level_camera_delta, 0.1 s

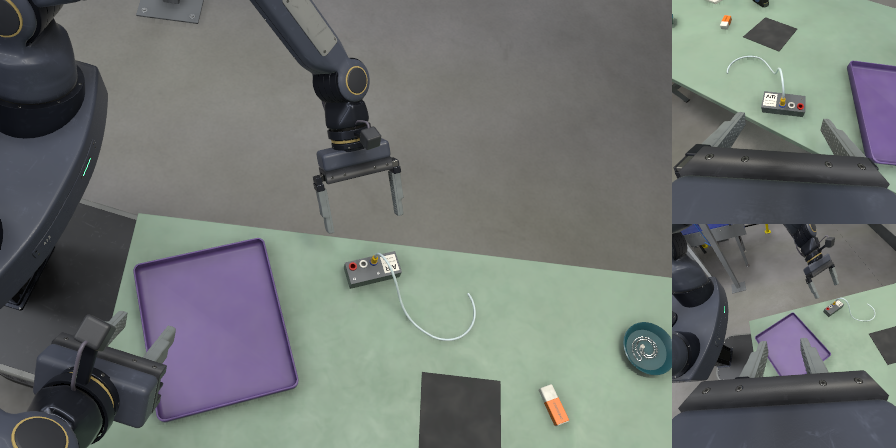R -159 721 188, 20 70 69, 96 1 -28, 46. L 123 970 454, 23 66 -72, -95 0 -30, 110. Camera 1050, 7 91 41, 100 -8 0

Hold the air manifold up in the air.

R500499501499498500500 L501505495500500500500
